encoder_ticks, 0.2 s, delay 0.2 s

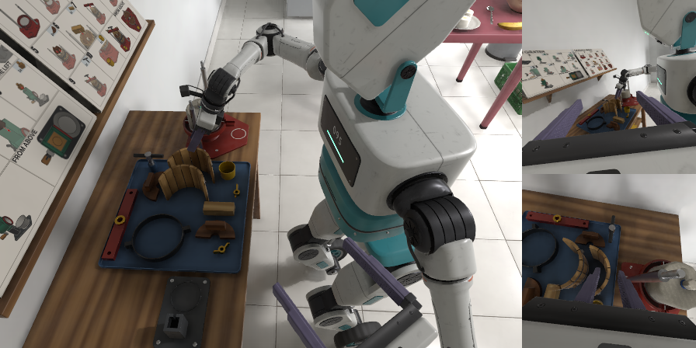R joints 64 69 -64 126 -122 87 70, 472 -325 141, 44 -13 -89, -28 -96 0, 42. L joints -4 45 58 124 -41 89 -32, 290 280 416, 35 -93 -7, -94 -35 -3, 128. Torso joints 303. Base. Camera 410 475 918, -12 -62 -78, -98 22 -2
2773,2831,1324,3482,656,3042,2842,42,2000,2563,2714,3460,1576,3057,1685,128,303,0,0,2048

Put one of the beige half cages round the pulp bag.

2727,2822,1299,3453,601,2989,2845,30,2000,2563,2714,3460,1576,3057,1685,128,303,0,0,2048
